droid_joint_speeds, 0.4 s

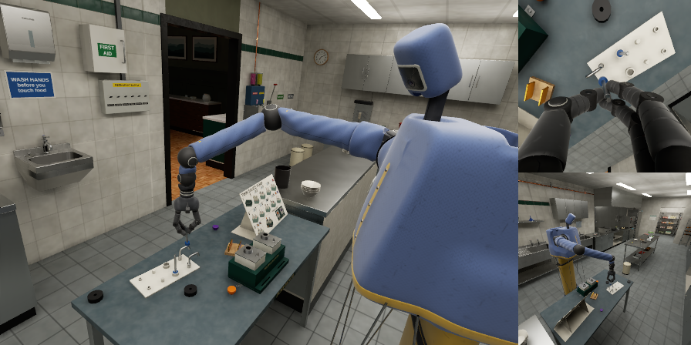R joints 95 24 -118 79 -65 8 115, 889 -154 200, 1 0 -100, 85 53 1, 0, tips 0 -10 175, 15 11 178, -15 1 174. Torso joints 912. Base. Camera 250 842 921, 28 -90 -34, -94 -32 8

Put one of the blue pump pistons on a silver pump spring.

[0.19, 0.39, 0.00, 0.66, -0.07, -0.13, 0.20, 1.00, 0.000, 0.000, 0.000, 0.000, 0.000, 0.000, 0.000, 0.000, 0.000, -0.010, 0.000, 0.000, 0.000]
